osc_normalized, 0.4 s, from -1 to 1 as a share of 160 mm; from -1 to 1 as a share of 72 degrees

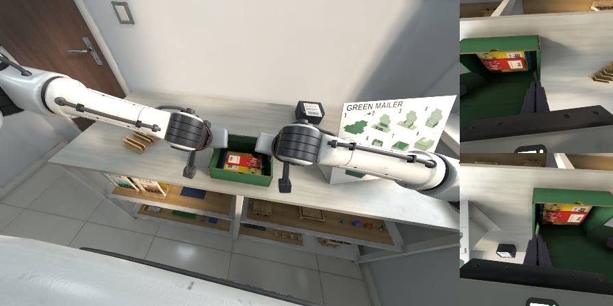R 516 -62 928, 65 1 -76, 6 100 6, 2. L 512 142 928, 65 1 -76, -9 99 -6, 2. Base. Head 11 49. Camera 147 15 1315, 64 13 -75, 19 -98 0

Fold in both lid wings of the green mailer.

[-0.072, -0.002, -0.096, -0.001, -0.125, 0.013, 1.00, -0.075, 0.001, -0.092, 0.007, -0.127, -0.004, 1.00, 0.000, 0.000, 0.000, 0.000, 0.000]
